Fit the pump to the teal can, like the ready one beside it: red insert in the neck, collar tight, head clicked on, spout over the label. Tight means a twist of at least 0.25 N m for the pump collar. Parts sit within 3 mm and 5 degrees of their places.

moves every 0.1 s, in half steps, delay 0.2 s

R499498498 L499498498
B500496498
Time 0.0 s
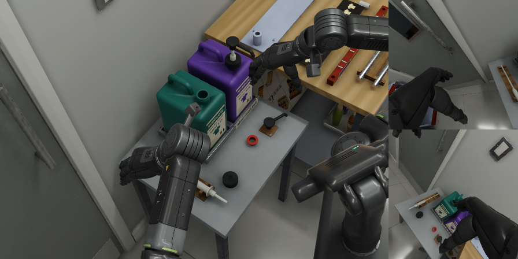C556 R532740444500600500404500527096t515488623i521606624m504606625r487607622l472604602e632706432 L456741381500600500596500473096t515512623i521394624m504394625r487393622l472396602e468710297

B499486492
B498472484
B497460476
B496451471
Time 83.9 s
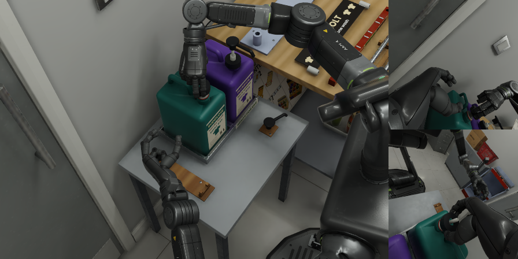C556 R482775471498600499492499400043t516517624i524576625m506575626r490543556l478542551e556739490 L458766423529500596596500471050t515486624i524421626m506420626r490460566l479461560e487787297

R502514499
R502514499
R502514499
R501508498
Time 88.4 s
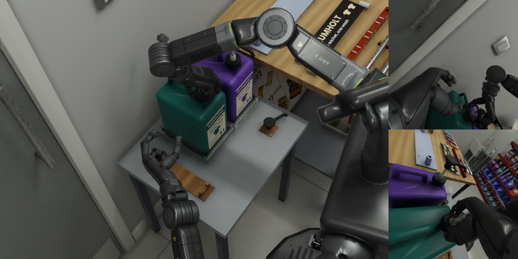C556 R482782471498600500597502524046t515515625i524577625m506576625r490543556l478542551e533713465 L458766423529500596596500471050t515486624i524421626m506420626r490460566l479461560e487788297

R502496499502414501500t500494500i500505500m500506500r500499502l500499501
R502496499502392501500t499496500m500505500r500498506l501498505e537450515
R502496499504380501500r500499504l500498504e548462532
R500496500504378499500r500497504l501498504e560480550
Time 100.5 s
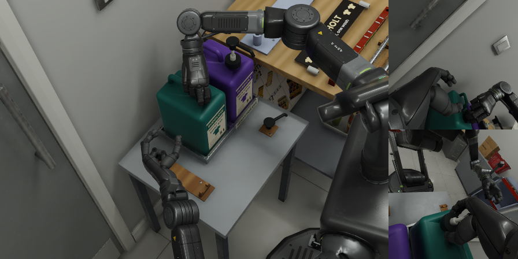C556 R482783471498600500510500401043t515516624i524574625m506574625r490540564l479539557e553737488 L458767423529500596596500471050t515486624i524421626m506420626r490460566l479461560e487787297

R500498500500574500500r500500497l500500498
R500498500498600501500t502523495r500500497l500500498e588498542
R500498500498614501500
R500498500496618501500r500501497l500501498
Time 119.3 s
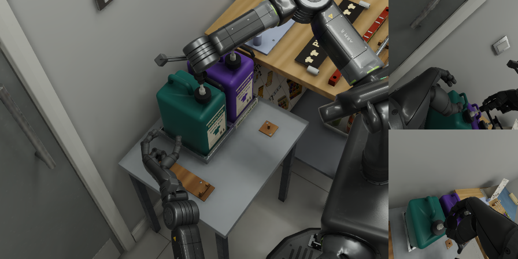C556 R482761472501600500495500600031t514523624i525568625m506569624r489543556l478542551e553706481 L458766423529500596596500471050t515486624i524421626m506420626r490460566l479461560e487787297

R504524501
R504526501
hold
hold
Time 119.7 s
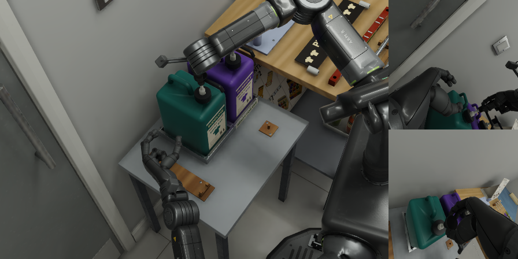C556 R482762472501600500495500600031t514523624i525568625m506569624r489543556l478542551e553707481 L459766423529500596596500471050t515486624i524421626m506420626r490460566l479461560e487787297

hold
R502518501
R502512501499502496500
R502504501499504498500
R504498501499504498500
R504496501500504500500
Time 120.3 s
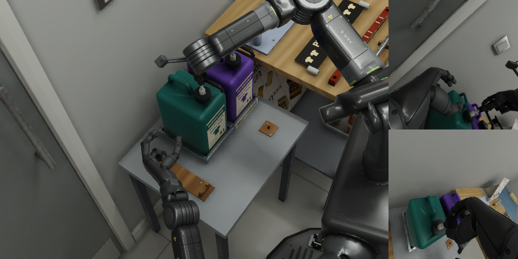C556 R482761472502600500496500600031t514523624i525568625m506569624r489543556l478542551e553707481 L458767423529500596596500471050t515486624i524421626m506420626r490460566l479461560e487787297

R504494501
R504494499500502500500
hold
hold
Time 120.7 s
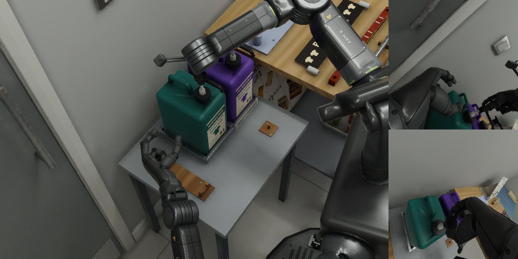C556 R482761472502600500498500600031t514523624i525568625m506569624r489543556l478542551e553707481 L458766423529500596596500471050t515486624i524421626m506420626r490460566l479461560e487787297

R502496499t504532489i497484495m500485495
R502498499t501511498i499495499m500495499
Rt500499500i500501500m499500500
Rt500499500i500501500m500501500
Rt500499500i500502500m500502500
R504494499t500499500i500502500
R504472499t500495500i500505500m500505500r500499501l500499501e504478491
R504446499t501490499i499510500m500511500r500500503l500500503e512454482
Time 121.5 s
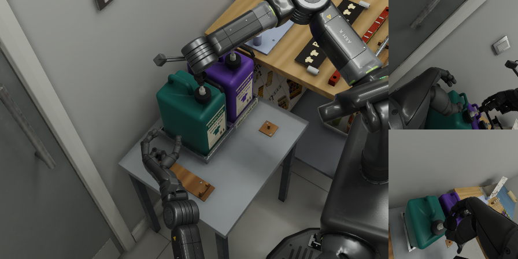C556 R482761472502600500498500600037t514519625i525571625m506572625r489543556l478542551e553707481 L458766423529500596596500471050t515486624i524421626m506420626r490460566l479461560e487787297

R513426496500492500500t501488500i499514500m500516500r500498506l501499504e527446486
R529422492501484502500t501489500i499514500m500514500r500499503l501498506
R551434490501472502500m500507500r501498504
R565446488501464502500m500501500r501498504l500500502
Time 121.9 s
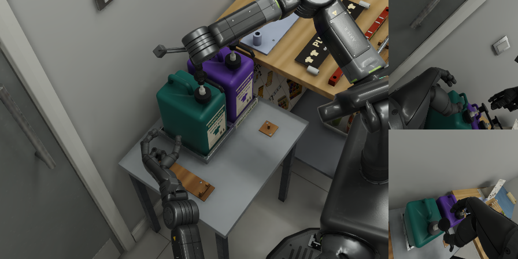C556 R484749471502600500493500600065t515507624i524586626m506588625r490541561l478540555e557698479 L458766423529500596596500471050t515486624i524421626m506420626r490460566l479461560e487787297

R573456488500460500500t500499500l501500502
R575458485500458500500r500500502
R572460484498458501500r499501502e585502530
R570460485499460502500
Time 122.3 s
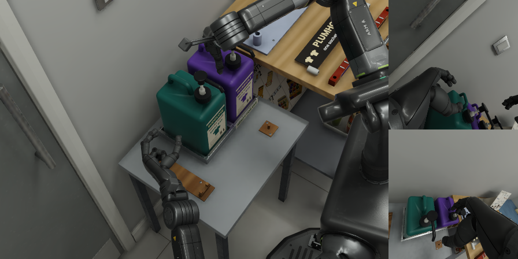C556 R497740469501600500469500595071t515504624i524589626m506589625r491539565l479540559e572697485 L458766423529500596596500471050t515486624i524421626m506420626r490460566l479461560e487787297

R559466488501466502500
R547474489500474500500
R525484493
hold
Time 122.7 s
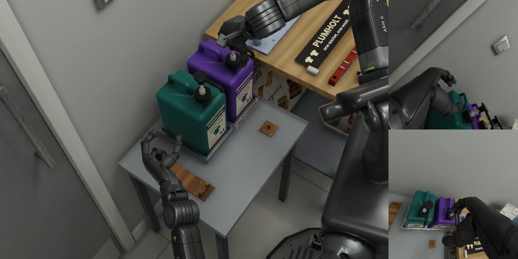C556 R509734467499600500448499585071t515504624i524589626m506589625r490540566l479540559e586698490 L459766423529500596596500471050t515486624i524421626m506420626r490460566l479461560e487787297

R501498498
R501498498500500500500
hold
hold
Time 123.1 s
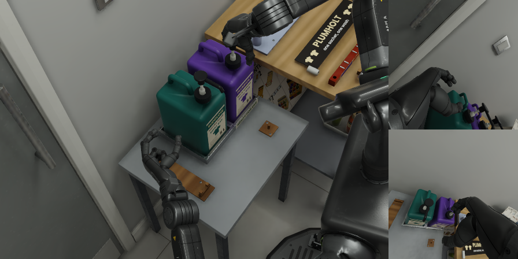C556 R510733466500600500446500584071t515504624i524589626m506589625r490540566l479540559e587699490 L458767423529500596596500471050t515486624i524421626m506420626r490460566l479461560e487787297

hold
hold
hold
hold
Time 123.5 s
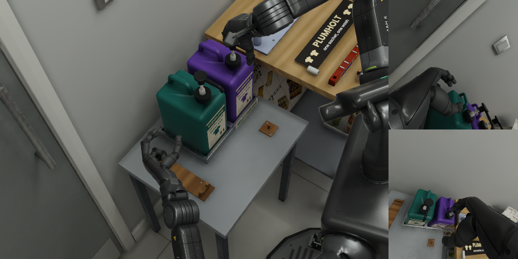C556 R510733466500600500446500584071t515504624i524589626m506589625r490540566l479540559e587699490 L458766423529500596596500471050t515486624i524421626m506420626r490460566l479461560e487787297

hold
hold
hold
hold
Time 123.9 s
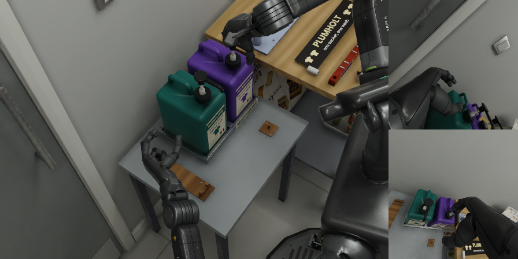C556 R510733466500600500446500584071t515504624i524589626m506589625r490540566l479540559e587699490 L458766423529500596596500471050t515486624i524421626m506420626r490460566l479461560e487787297

done
